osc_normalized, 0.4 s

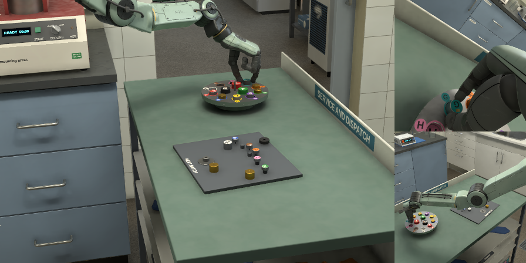R 801 259 947, 5 -2 -100, 95 -31 5, 12, tips 20 34 149, 21 76 150, 8 54 76, -13 52 67. Base. Camera 75 -1654 1640, 25 88 -39, 96 -29 -3

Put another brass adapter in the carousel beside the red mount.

[0.000, 0.000, 0.000, 0.000, 0.000, 0.000, 0.68, -0.006, -0.026, 0.001, -0.006, 0.032, 0.000, 0.000, -0.003, 0.052, 0.000, -0.009, 0.043, 0.000, 0.000, 0.000]
